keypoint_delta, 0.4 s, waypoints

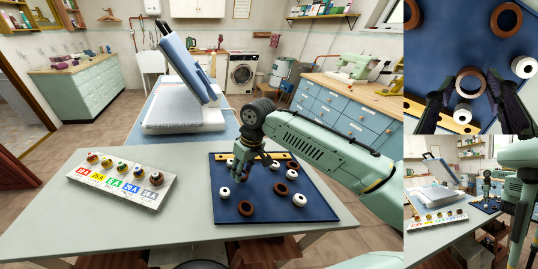R 147 432 343, 0 100 0, -87 0 -49, 49. Base. Camera 503, 0 60 80, 100 0 0

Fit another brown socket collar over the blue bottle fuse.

R426438504496500497504500501 B500500500
